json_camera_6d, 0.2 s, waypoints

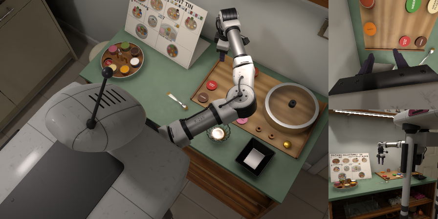R 263 -247 1403, 9 45 89, -34 85 -40, 54. Base. Camera 1312, -9 -44 -89
{"arm": {"position": [0.263, -0.247, 1.403], "rotation": [0.935, 0.267, -0.233, -0.342, 0.852, -0.397], "gripper": 0.054}, "base": [0.000, 0.000, 0.000]}

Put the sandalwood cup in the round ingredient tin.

{"arm": {"position": [0.365, -0.224, 1.392], "rotation": [0.935, 0.267, -0.235, -0.342, 0.856, -0.388], "gripper": 0.054}, "base": [-0.001, 0.000, 0.000]}
